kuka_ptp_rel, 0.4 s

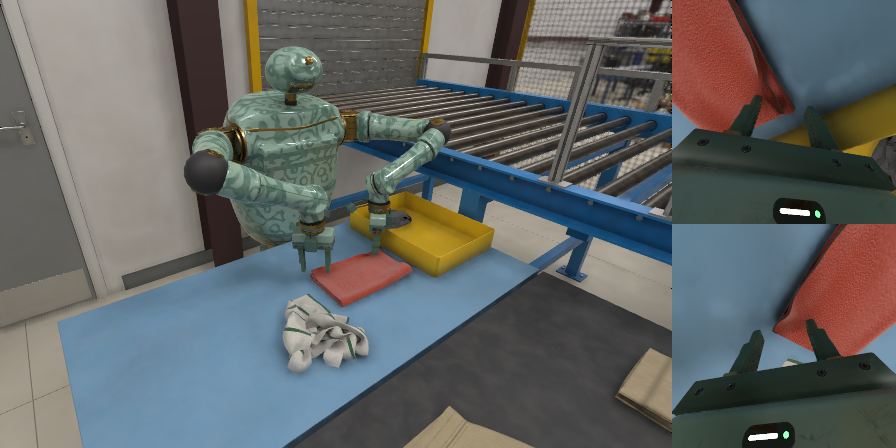R joints 111 31 -121 126 -122 73 -57, 383 -112 41, 5 5 -100, 72 69 7, 60. L joints 106 34 -116 124 -125 79 -66, 393 118 37, 5 -4 -100, -69 72 -6, 60. Torso joints 263. Base. Camera 1117 -648 655, -68 57 -46, 63 78 3

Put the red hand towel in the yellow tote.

L: PTP_REL {A1 1.28, A2 1.10, A3 0.27, A4 4.15, A5 -0.58, A6 1.39, A7 2.22}
